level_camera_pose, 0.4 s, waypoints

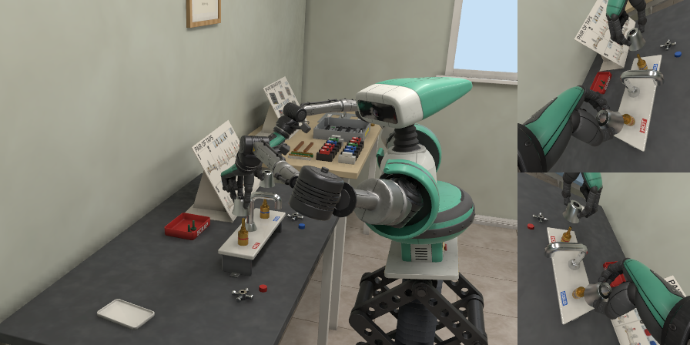R 41 597 1703, 1 100 0, -89 1 -45, 34, tips 15 21 124, 24 70 126, 6 71 125, -10 42 56, -22 41 51. L -36 596 1469, 0 100 -1, 46 -1 -89, 34, tips 15 -21 124, 25 -69 126, 6 -71 126, -10 -42 56, -22 -42 51. Base. Camera 812, 1 33 94, 100 -2 0
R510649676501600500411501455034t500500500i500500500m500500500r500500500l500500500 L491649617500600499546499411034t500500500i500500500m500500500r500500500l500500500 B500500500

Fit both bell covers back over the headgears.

R509653671500600500411500455019t501518496i499491498m500492498r499501499 L493653621500600500545500411019t501480495i498510498m500511497r501501500l501501501
